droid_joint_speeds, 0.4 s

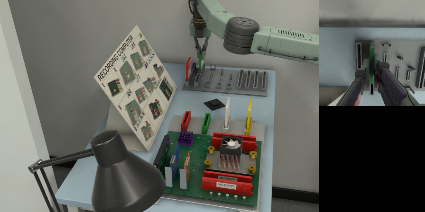R joints -10 99 91 76 78 86 24, 759 -314 100, 0 -10 -99, -100 0 0, 6. Torso joints 617. Base. Camera 512 1165 809, 24 -81 -54, -97 -25 -5

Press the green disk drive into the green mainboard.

[0.01, 0.04, -0.03, -0.03, -0.03, 0.05, 0.01, 1.00, 0.000, 0.000, 0.000, 0.000]
